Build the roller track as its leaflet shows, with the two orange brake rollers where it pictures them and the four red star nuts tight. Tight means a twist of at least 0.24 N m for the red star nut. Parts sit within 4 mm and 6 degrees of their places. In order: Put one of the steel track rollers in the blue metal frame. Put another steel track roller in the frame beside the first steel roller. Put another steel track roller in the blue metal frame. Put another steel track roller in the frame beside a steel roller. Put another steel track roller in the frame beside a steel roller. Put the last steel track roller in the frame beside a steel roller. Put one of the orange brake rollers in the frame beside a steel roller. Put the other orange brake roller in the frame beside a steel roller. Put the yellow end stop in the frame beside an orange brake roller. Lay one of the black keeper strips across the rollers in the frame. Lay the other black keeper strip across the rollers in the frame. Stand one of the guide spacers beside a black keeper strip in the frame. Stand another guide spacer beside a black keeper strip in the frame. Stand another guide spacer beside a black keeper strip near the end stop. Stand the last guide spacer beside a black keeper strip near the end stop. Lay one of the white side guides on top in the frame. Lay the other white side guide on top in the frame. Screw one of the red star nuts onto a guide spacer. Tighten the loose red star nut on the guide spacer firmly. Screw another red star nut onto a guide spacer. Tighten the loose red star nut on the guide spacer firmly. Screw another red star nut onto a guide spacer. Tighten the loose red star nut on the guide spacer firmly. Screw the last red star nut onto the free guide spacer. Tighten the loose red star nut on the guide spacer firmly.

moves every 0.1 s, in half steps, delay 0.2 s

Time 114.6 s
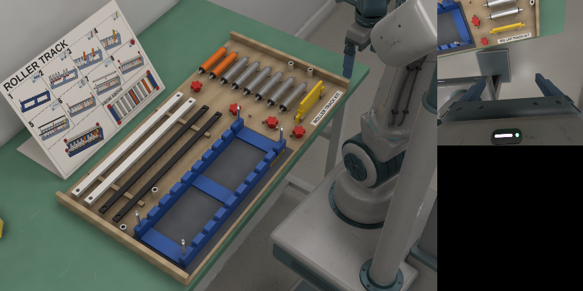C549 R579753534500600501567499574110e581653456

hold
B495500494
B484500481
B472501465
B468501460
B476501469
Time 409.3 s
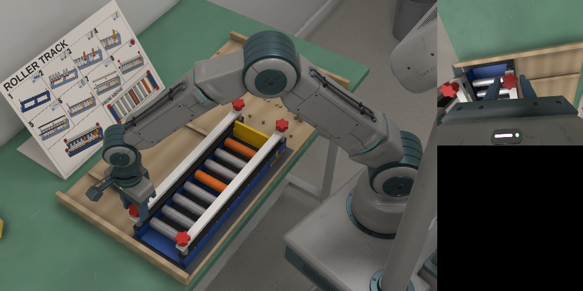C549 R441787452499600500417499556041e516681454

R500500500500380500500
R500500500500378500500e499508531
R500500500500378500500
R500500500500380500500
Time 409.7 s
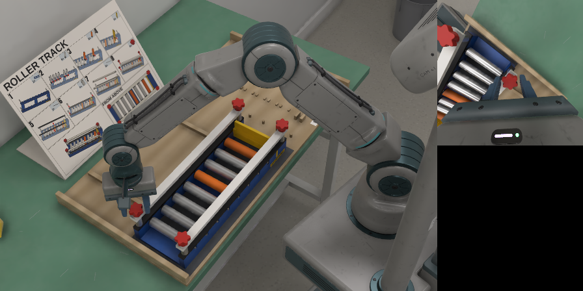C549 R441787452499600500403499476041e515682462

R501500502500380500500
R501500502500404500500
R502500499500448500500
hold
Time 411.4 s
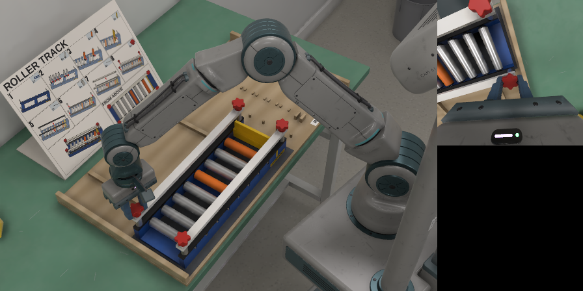C549 R441787452499600500424500435031e515684467

R500500500500620500500e501492456
R500500500500620500500
R500500500500618500500
R500500500500618500500
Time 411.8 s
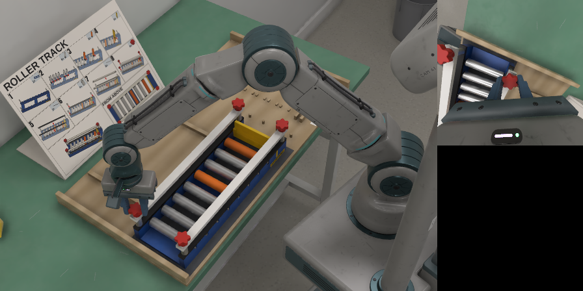C549 R441787452499600500403499522031e515682459

R500500500500620500500
R500500500500620500500
R500500500500620500500
R498500501500618500500
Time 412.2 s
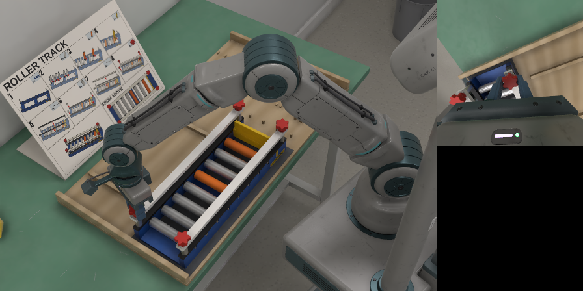C549 R441787452499600500450499587031e516681452

R498500501500618500500
R498500501500620500500
R498500501500620500500e497508457
R498500501500620500500
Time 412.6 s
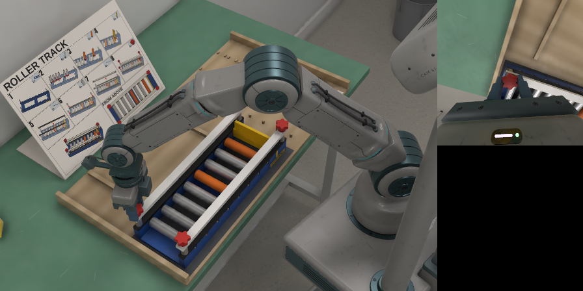C549 R441787452499600500529500596031e516681445

R498500501500620500500
R498500501500620500500
R498500501500618500500
R498500501500618500500
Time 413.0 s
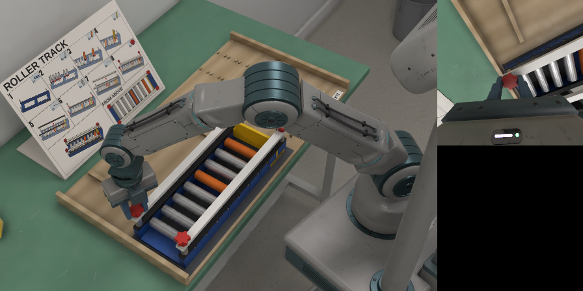C549 R441787452499600500590501543031e515683437

R500500500500620500500
R501500502500620500500
R501500502500620500500e497520457
R501500502500618500500
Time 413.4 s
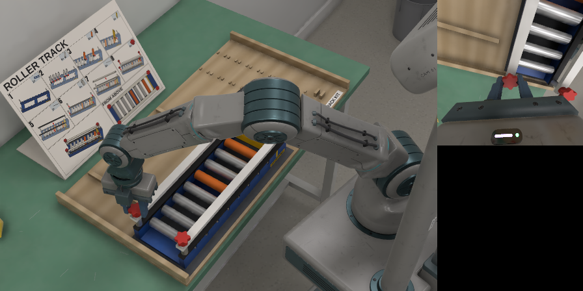C549 R441787452499600500596501473031e515685430

R501500502500610500500
R501500502500600500500
R501500502500594500500
R501500502500590500500
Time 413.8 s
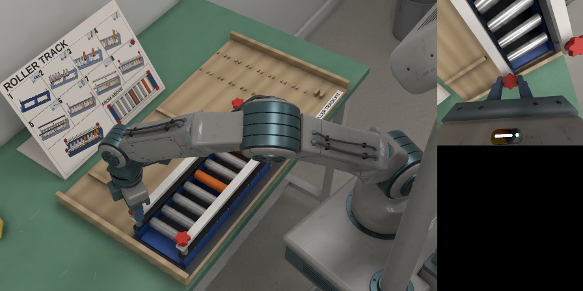C549 R441787452499600500539501408031e514689422

R501500502500578500500
R501500502500562500500
R500500500500544500500
R500500500500530500500
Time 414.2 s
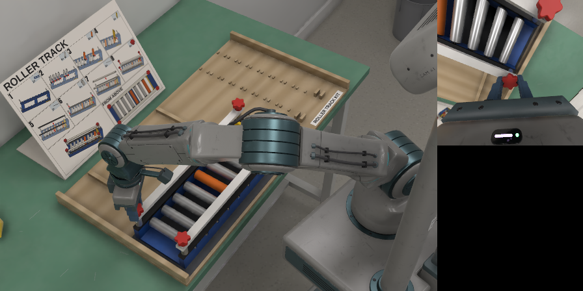C549 R441787452499600500483500401031e514692417

hold
hold
hold
R500500500500504500514
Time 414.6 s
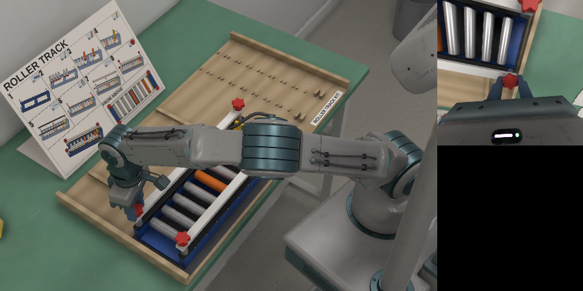C549 R441787452499600500467500406031e514693415

R500500500500504500510
R501500502500502500500
hold
R505492504500486500540
R511476507500458500540
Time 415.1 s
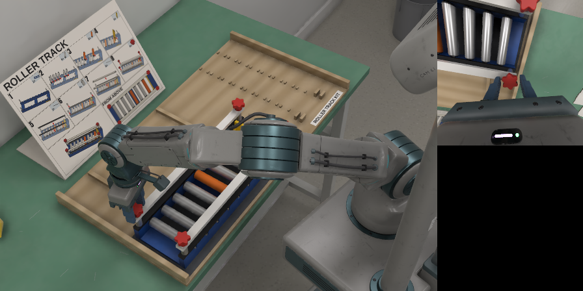C549 R441788452499600500466500406041e514693415

R517458512500432500540e522462521
R523446517500414500528e529452528
R526442518500404500500
R526440518500402500500
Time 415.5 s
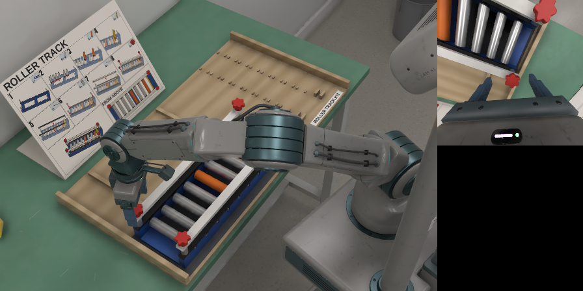C549 R443783453499600500490500400090e516689418

R526440520500402500500
R525440519500402500500
R525440519500402500500
R525440519502402499500
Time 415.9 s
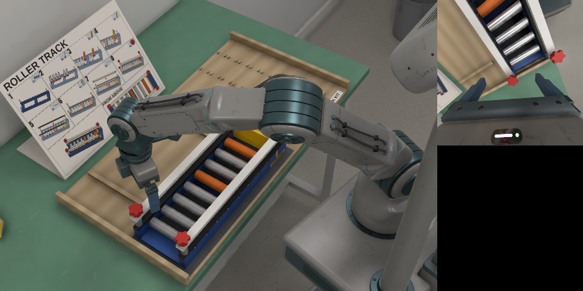C549 R448772456499600500554501416110e524678425

R525444519502402499500
R525448519499402498500
R522460516499414498500
R517480512500434500500e518486517
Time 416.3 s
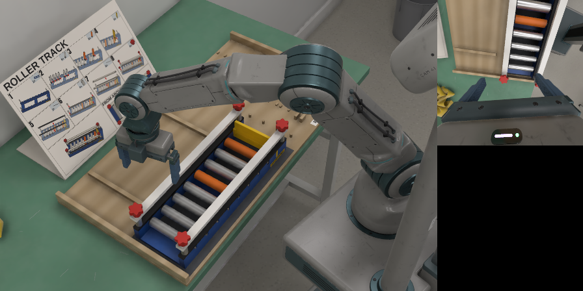C549 R453761460499600501592501461110e532670434

R509496505500460500500
R504502502500482500500
hold
hold
